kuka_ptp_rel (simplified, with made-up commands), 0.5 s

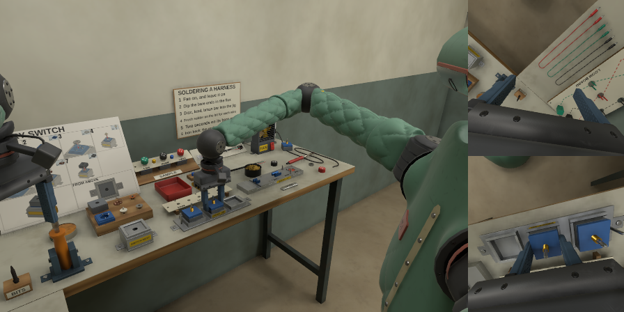R joints 105 53 -107 121 95 -81 101, 659 -221 33, 0 0 -100, 58 82 0, 47. L joints 118 53 -101 101 108 -98 48, 754 313 262, 0 0 -100, 0 100 0, 110. Torso joints 507. Base. Camera 324 563 535, 30 -88 -37, -95 -31 -1

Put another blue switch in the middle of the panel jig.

R: PTP_REL {A1 0.03, A2 0.01, A3 0.03, A4 -0.04, A5 0.03, A6 -0.10, A7 -0.13}
R: GRIP(62.4)
